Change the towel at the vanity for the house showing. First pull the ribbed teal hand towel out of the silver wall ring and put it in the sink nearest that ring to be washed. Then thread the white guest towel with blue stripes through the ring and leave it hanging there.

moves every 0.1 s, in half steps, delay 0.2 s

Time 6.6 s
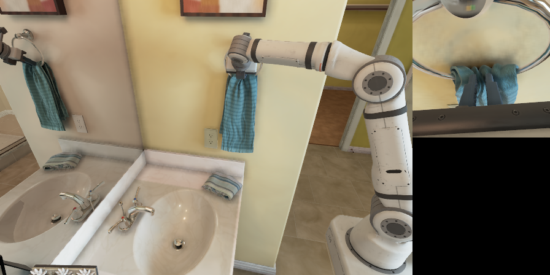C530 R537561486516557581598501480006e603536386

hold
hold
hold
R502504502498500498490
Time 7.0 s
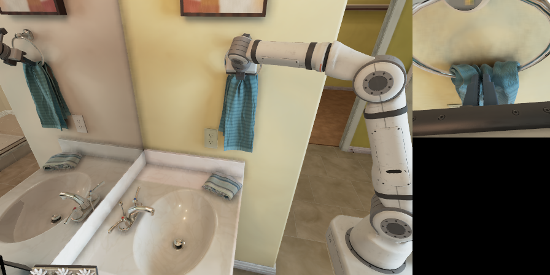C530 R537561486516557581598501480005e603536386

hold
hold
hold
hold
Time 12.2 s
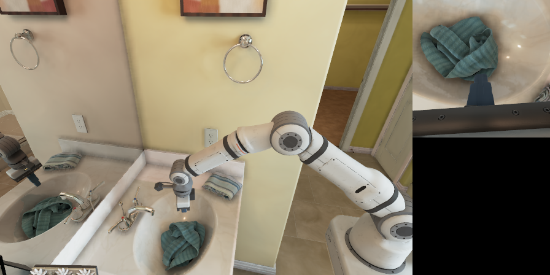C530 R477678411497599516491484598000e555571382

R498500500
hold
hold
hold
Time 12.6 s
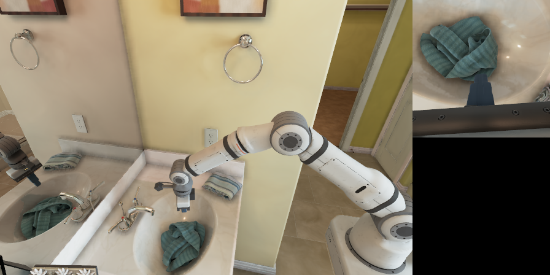C530 R477677411497599516491484598000e555571382

R509496509501494496510
R520494521501488492513
R536488535504482488500
R547486544504476486515
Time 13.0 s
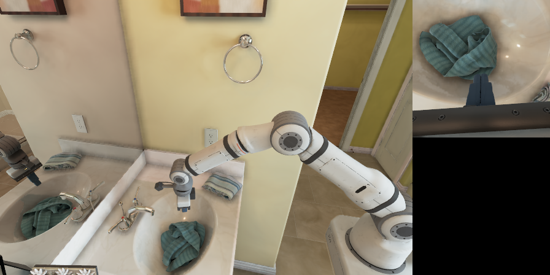C530 R478677412499599516487484598008e556571383

R552482551504472482500
R555482556505470480511
R555482556505468480500
R556482554505468480510
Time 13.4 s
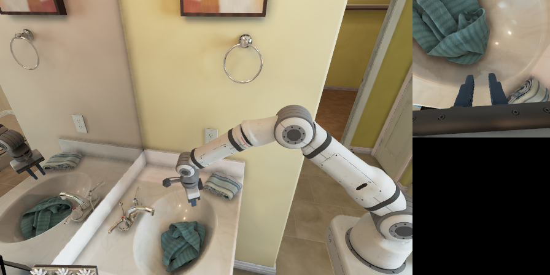C530 R488674422507598520467484593032e559568387

R554480553505468478500
R553480555505470478511
R553482555505470480500
R555482556505470480511
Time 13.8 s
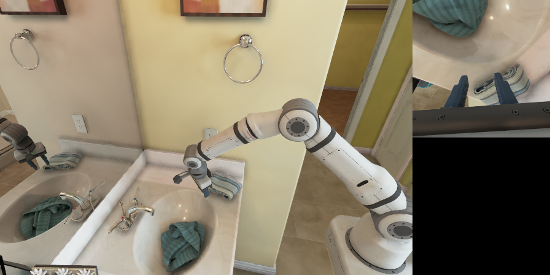C530 R500670435517595526443488581053e563564391

R555480556507468481500
R553480557507468481509
R551482555505470480500
R548482551504474482504
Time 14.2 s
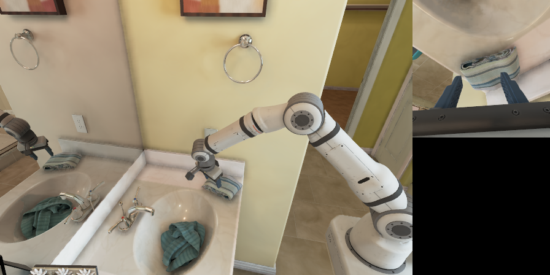C530 R512666446522591534425494566071e568561394

R536486537504480486500
R525490525503486490500
hold
R503498504
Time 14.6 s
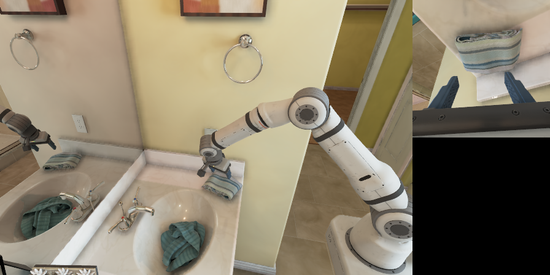C530 R518663453526588539417500555075e571559396

R500500500500500500500
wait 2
R503510506496500503500
R506522515489500507500
R513540528480500512500
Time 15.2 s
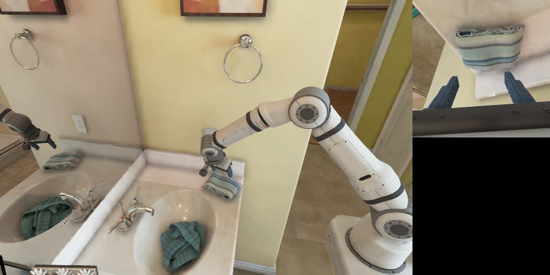C530 R518664454526588539417500555075e571559396

R516550534476500517500
R517556537473500519500
R516552534473500519500
R510542530480500514500
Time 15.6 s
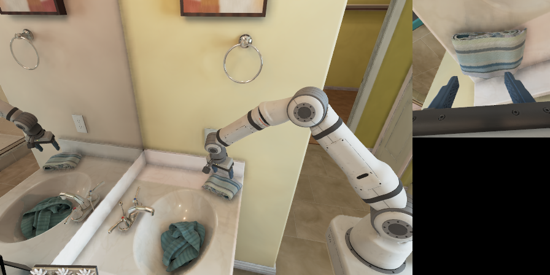C530 R521672459517595526417500555075e573561405

R507528521487500510500
R503514508
hold
hold
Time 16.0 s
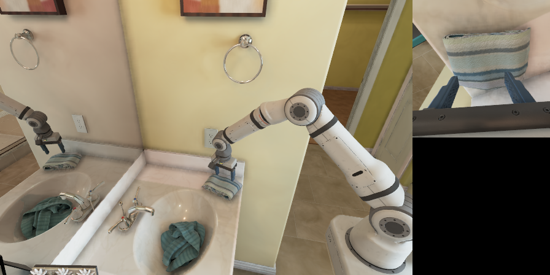C530 R523680465509599514417500555075e575565411

hold
R502512500
R502526500
R504536502498500500500
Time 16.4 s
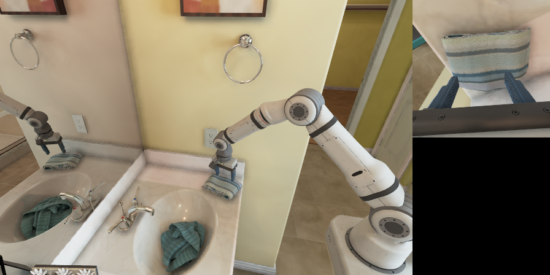C530 R523680465508599514416500555075e575565412

R502536502
R502536502
R502536500
R502532502
